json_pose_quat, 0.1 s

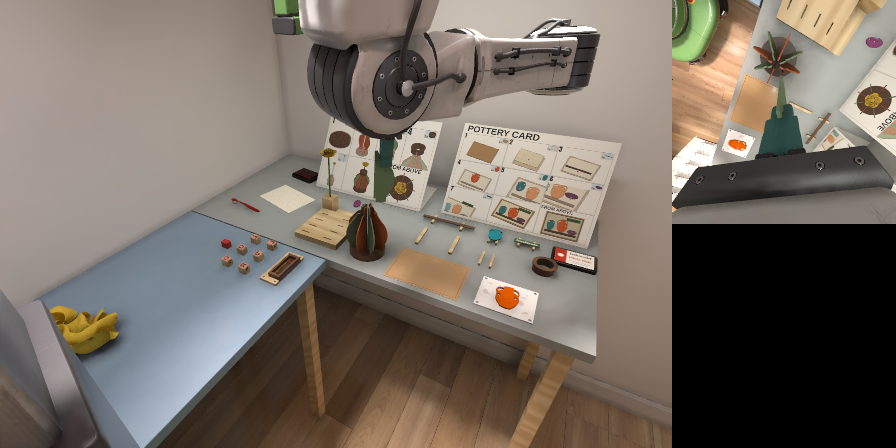R 691 249 1076, 0 1 -100, 63 77 0, 2. Base. Camera 10 -271 1452, 58 60 -55, 71 -71 -4
{"arm": {"position": [0.691, 0.249, 1.076], "rotation": [0.002, -0.336, -0.942, -0.002], "gripper": 0.002}, "base": [0.000, 0.000, 0.000]}

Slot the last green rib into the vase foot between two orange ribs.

{"arm": {"position": [0.698, 0.242, 1.023], "rotation": [0.001, -0.282, -0.960, 0.002], "gripper": 0.000}}
